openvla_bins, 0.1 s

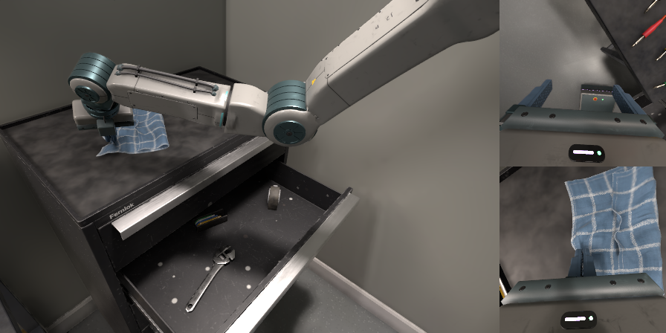R -340 -75 704, -29 41 87, 92 -14 37, 2. L -298 375 105, -4 79 61, -7 -62 79, 110. Camera 715, 5 -79 -61

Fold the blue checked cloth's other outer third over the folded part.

128 125 127 122 119 139 0 128 128 128 128 128 128 255
